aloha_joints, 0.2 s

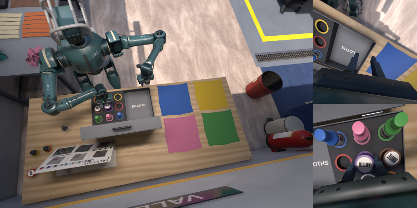R joints 89 15 -94 112 73 -91 -72, 389 1 97, 26 -5 -96, -17 -99 0, 50. L joints 120 74 -106 121 103 -96 46, 365 319 205, 2 -1 -100, 1 100 -1, 36. Torso joints 369. Base. Camera 829 85 1287, -25 22 -94, 41 91 10
[2.096, 1.295, -1.847, 2.105, 1.803, -1.678, 0.799, 0.32, 1.562, 0.258, -1.646, 1.958, 1.280, -1.585, -1.264, 0.46, 0.369, 0.000, 0.000, 0.000]

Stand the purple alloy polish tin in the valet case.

[2.096, 1.295, -1.847, 2.105, 1.803, -1.678, 0.799, 0.32, 1.554, 0.257, -1.654, 1.959, 1.270, -1.579, -1.260, 0.41, 0.369, 0.000, 0.000, 0.000]
